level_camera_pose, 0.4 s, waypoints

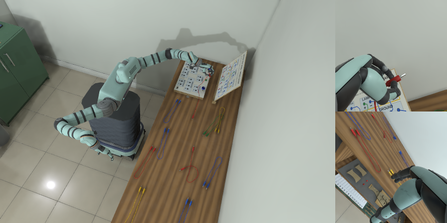R -315 1424 596, -6 99 -14, 95 1 -32, 81, tips 13 -10 103, 18 89 104, 3 90 105. L 395 1257 1185, 43 79 -44, -87 49 3, 1, tips 15 -29 91, 16 -47 93, 5 -38 53. Base. Camera 1615, 5 83 56, 100 -6 0
R421856399494599486595501468081t500500500i500500500m500500500 L599814546543579456413549503001t500500500i500500500m500500500 B500500500

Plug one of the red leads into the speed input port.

L599814546543579456413549503000t501488493i503513491m500500499
